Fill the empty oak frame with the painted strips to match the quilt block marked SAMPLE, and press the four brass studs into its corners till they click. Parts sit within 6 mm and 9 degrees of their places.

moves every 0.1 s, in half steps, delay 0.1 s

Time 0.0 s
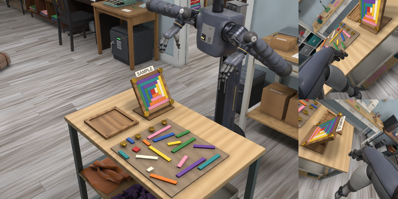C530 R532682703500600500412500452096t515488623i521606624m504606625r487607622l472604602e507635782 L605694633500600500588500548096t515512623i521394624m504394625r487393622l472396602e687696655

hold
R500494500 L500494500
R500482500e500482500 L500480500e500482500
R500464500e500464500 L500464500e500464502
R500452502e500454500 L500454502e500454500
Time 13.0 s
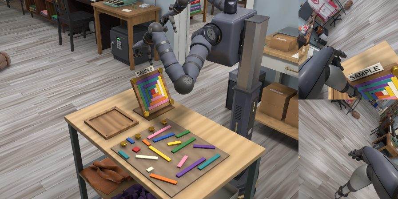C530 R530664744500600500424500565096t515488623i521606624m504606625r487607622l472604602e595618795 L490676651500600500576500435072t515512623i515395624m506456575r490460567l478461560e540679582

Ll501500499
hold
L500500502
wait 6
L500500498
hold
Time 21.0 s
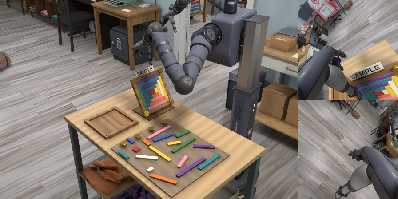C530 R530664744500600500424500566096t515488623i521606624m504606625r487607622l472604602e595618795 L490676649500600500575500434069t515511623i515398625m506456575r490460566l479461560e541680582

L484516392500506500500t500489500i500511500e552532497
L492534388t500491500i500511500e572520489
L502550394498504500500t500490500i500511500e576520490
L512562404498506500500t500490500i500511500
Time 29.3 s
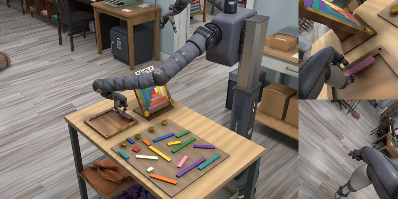C530 R530664744500600500424500565096t515488623i521606624m504606625r487607622l472604602e595617795 L460741622505600495425500434008t515470624i516437625m507456567r490459559l479460554e512679604

L500496500t500505500i499494500m500501503r500500502l500500502
L500488498t500504500i499495500m500502504r500500503l500500503
L500466492500492500500i500497500m500501504r500499503e502472478
L498448480500482500500r500500502l500500502e505456466
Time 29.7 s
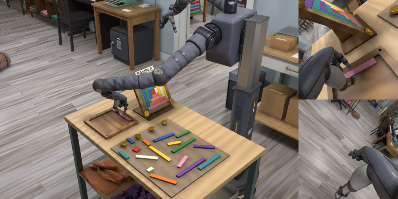C530 R530664744500600500424500565096t515488623i521606624m504606625r487607622l472604602e595617795 L460740622505600495425500434015t515475624i515431625m507458570r490459562l478460556e512679604

L497452458500466500500m500499502r500500502
L495468440502450500500l500500501
L493484430502442500500m500499502r500500502
R500500500 L493494428502440502500r500501501l500501501
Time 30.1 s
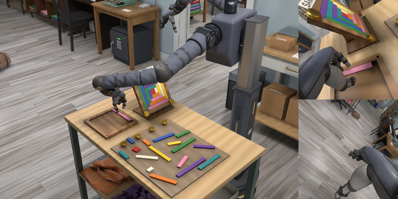C530 R531664744500600500424500565096t515488623i521606624m504606625r487607622l472604602e595618795 L459731613506600496444500417017t515476624i515429625m507457572r490459564l478460558e515670596

L495498428500440502500t500501500r500501501
L498500426500442502500
L502502426500442502500l501500501
L506502424498440500500
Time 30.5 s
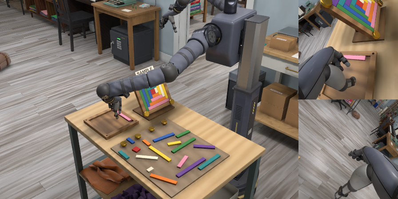C530 R530664744500600500424500565096t515488623i521606624m504606625r487607622l472604602e595618795 L458730598505600500486500401018t515476624i515429625m507457574r490460566l478461559e522667588

L512502424498440500500
L516502426500442502500
L521500430498442502500
L525500431498442502500
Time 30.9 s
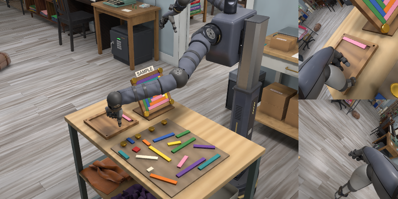C530 R530664744500600500424500565096t515488623i521606624m504606625r487607622l472604602e595618795 L460730581505600502531500405018t515477624i515429625m507457574r490460566l479461560e534671582

L533500433498442502500e578534482
L537502437498442502500e578544490
L541502441500440502500e578550498
L547502443500440500500e580538498
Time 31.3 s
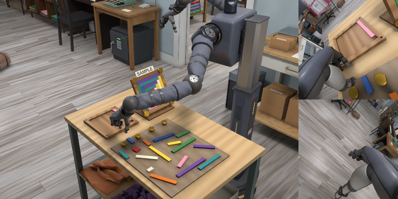C530 R531664744500600500424500566096t515488623i521606624m504606625r487607622l472604602e595617795 L467731566502600502569500428018t515477624i515429625m507457574r490460566l479461560e551678578

L551502449498442500500e578536504
L553504453498442500500e576538512
L557504457498442500500e576536514
L561502461498442500500e570540523
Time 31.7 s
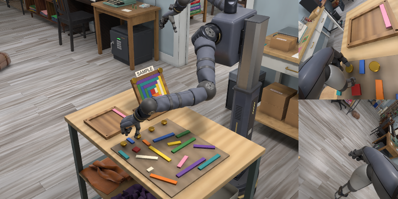C530 R531664744500600500424500566096t515488623i521606624m504606625r487607622l472604602e595617795 L477731554501600503594500466018t515477624i515429625m507457574r490460566l479461560e568687579

L563502465498442500500e567538527
L563504467500440500500
L565504469500440498500
L567504471498442498500
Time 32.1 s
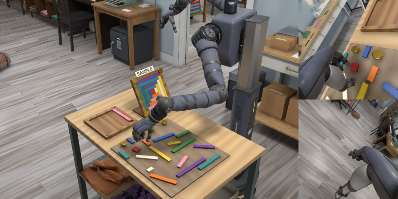C530 R531664744500600500424500565096t515488623i521606624m504606625r487607622l472604602e595618795 L491732546499600501600500510018t515477624i515429625m507457574r490460566l479461560e583694584

L567510473498442498500
L561518475500442500500
L546532483500450500500
L528542489500464498500
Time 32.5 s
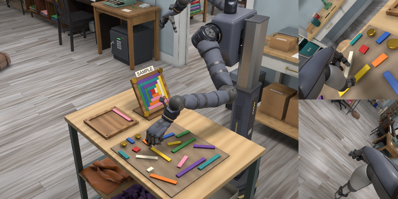C530 R531664744500600500424500566096t515488623i521606624m504606625r487607622l472604602e595618795 L506734540499600500585500552018t515477624i515429625m507457574r490460566l479461560e595698590

L512530496500480498500
hold
L502502500
hold
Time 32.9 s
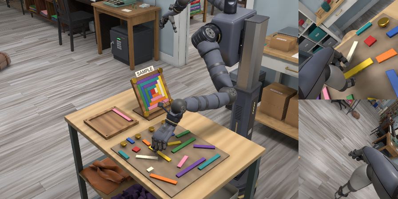C530 R530664744500600500424500565096t515488623i521606624m504606625r487607622l472604602e595618795 L509740538500600500575500566018t515477624i515429625m507457574r490460566l479461560e596702594

Lt500497500i500503500
L498510498i500504500
L498522496t500497500i500504500
L500520498t500497500i500504500
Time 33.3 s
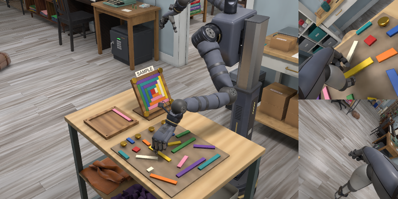C530 R531664744500600500424500565096t515488623i521606624m504606625r487607622l472604602e595618795 L509741538500600500575500566015t515475624i515432625m507457574r490460566l479461560e596702594

L500512500i500504500
Lt500497500i500504500
L502504500
Lt500497501
